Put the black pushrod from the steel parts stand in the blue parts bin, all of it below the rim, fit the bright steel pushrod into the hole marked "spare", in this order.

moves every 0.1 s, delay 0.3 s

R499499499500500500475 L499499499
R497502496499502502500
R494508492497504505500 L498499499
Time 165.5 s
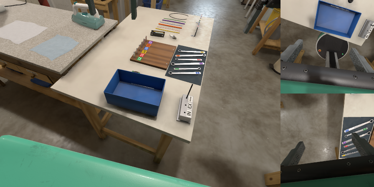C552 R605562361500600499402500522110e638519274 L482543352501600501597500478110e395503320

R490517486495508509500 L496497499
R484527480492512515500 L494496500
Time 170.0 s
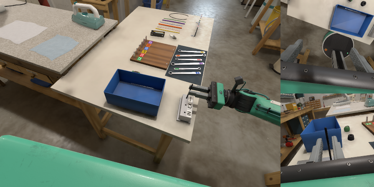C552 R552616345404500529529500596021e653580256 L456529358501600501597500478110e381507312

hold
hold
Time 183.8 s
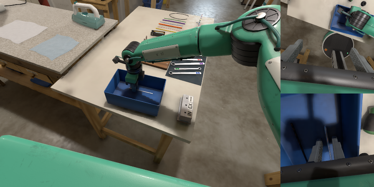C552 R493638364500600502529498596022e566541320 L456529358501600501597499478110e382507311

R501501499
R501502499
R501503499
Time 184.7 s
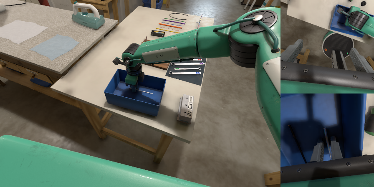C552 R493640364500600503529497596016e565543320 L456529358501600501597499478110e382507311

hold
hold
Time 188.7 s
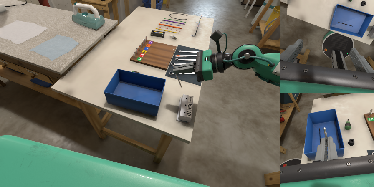C552 R537594348412539527529500596003e651567266 L456530358501600501597500478110e381507312

R521519494505499517500e496543477
R513516496504500512500e495530486
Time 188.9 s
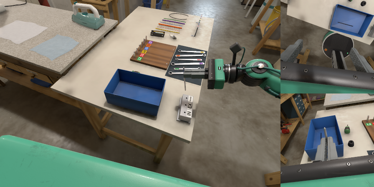C552 R546596346406520529530500596003e654578256 L456529358501600501597500478110e381507312

R506509498502500507500e496517494
R501504498
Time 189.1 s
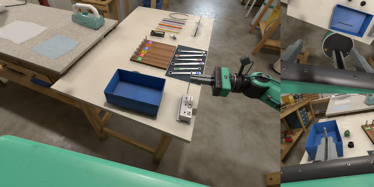C552 R551601345405506529529500596003e653587250 L456529358501600501597500478110e381507312

R499500499
hold
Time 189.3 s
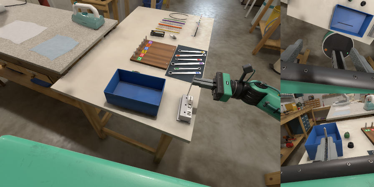C552 R553603344404500529529500596003e653591248 L456529358501600501597500478110e381507312

hold
hold
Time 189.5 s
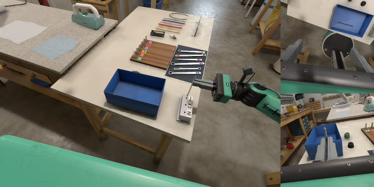C552 R553603344404500529529500596003e653591248 L456529358501600501597500478110e381507312

hold
R498500499
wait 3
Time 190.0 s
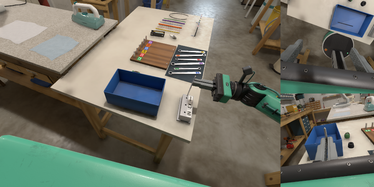C552 R552603344404500529529500596003e652591248 L456529358501600501597500478110e381507312

hold
R501501499
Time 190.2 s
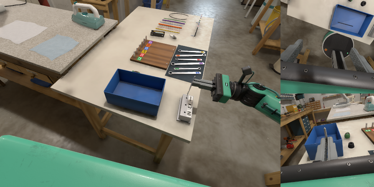C552 R552604344404500529529500596003e652591248 L456529358501600501597500478110e381507312

R502503498
R502503498
R501503499
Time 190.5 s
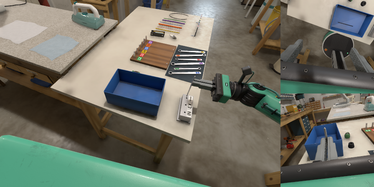C552 R552604344404500529529500596003e652591248 L456529358501600501597500478110e381507312

R500504499
R500505499
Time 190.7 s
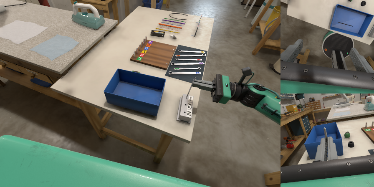C552 R553605344404500529529500596003e652592248 L456529358501600501597500478110e381507312

R500505499
R500505499
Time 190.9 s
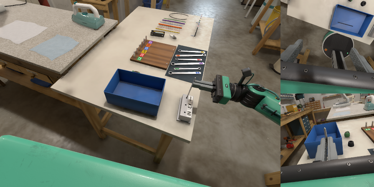C552 R553606344404500529529500596003e652592248 L456529358501600501597500478110e381507312

R500505499
R500505499
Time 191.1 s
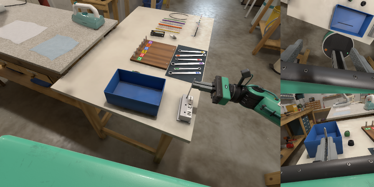C552 R553607344404500529529500596003e652593248 L456529358501600501597500478110e381507312

R500504499
R499504499
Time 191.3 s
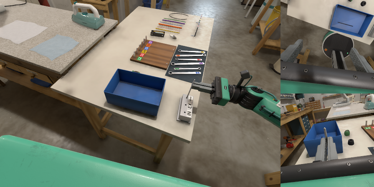C552 R553608344404500529529500596003e652593248 L456529358501600501597500478110e381507312

R499505499
R500505499
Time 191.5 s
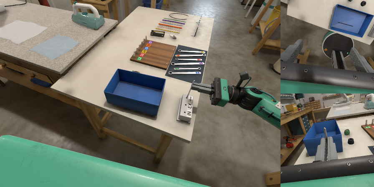C552 R553610344404500529529500596003e652594248 L456529358501600501597500478110e381507312

R500505499
R500505499
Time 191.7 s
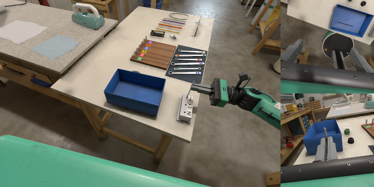C552 R553611344404500529529500596003e651595248 L456529358501600501597500478110e381507312

R500505499
R500504499
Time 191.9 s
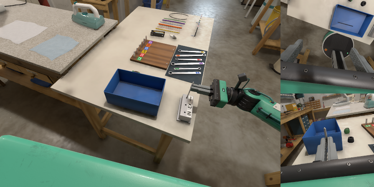C552 R553612344404500529529500596003e651595248 L456529358501600501597500478110e381507312

R499504499
R499505499
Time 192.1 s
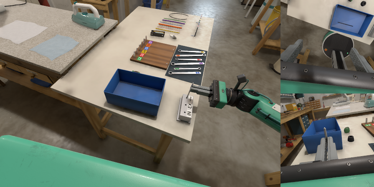C552 R553613344404500529529500596003e651596247 L456529358501600501597500478110e381507312

R500505499
R500505499
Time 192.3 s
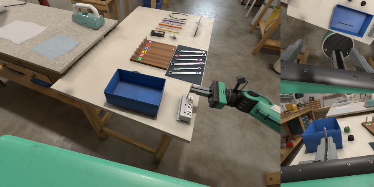C552 R553614344404500529529500596003e651597247 L456529358501600501597500478110e381507312

R499508499500500499500
R500500500500500500500
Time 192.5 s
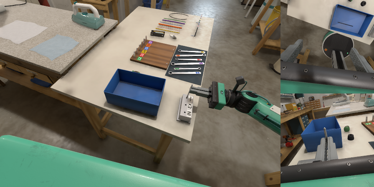C552 R553615344404499529529500596003e650597248 L456529358501600501597500478110e381507312

R500499500499500499500
hold
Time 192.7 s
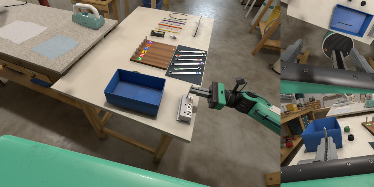C552 R553615344404498529529499596003e650598248 L456529358501600501597500478110e381507312

hold
R500499498
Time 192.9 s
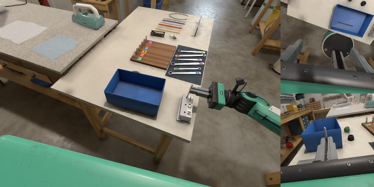C552 R553615344404499529529500596003e650598248 L456529358501600501597500478110e381507312

hold
R500499499500500499517
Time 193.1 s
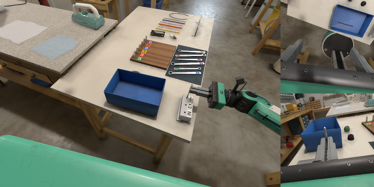C552 R553615344404499529529500596003e650597248 L456529358501600501597500478110e381507312

hold
hold
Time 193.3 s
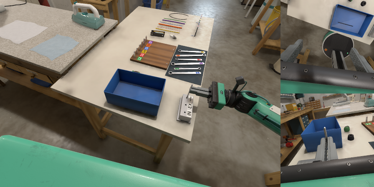C552 R553615344404499529529500596003e650597247 L456529358501600501597500478110e381507312

hold
R500499499500500500530
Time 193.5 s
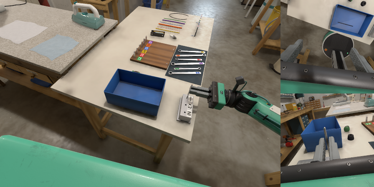C552 R553615344404500529529500596020e650597248 L456529358501600501597500478110e381507312

R503499498
R507498496
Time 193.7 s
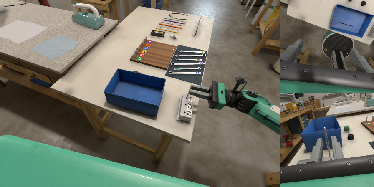C552 R553615344404500529529500596020e650597248 L456529358501600501597500478110e381507312

R515494494
R523490492
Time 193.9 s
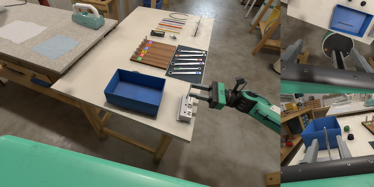C552 R554615344404500529529500596050e651597247 L456529358501600501597500478110e381507312

R528485490
R530480489500499499500
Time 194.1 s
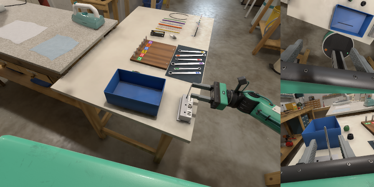C552 R557614343404500529529500596050e652596245 L456529358501600501597500478110e381507312

R528477491
R523477492
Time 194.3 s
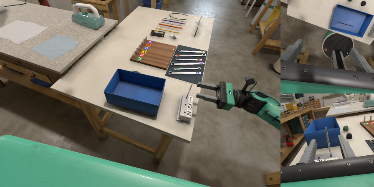C552 R563611341404500529529500596050e654593241 L456529358501600501597500478110e381507312

R516480494
R510485496
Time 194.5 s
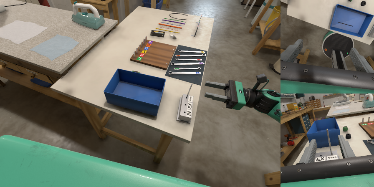C552 R569606339404501529529500596050e656588238 L456529358501600501597500478110e381507312

R504492497
R501497499
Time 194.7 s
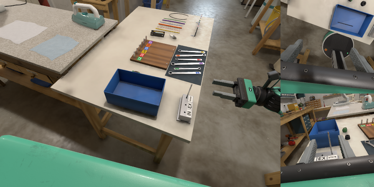C552 R573602338404501529529500596050e657586235 L456529358501600501597500478110e381507312

Re500498503
hold
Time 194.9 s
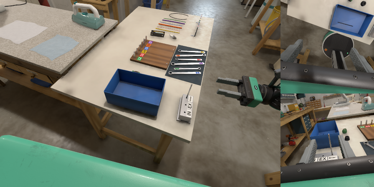C552 R574600338404501529529500596050e658584234 L456529358501600501597500478110e381507312

hold
hold
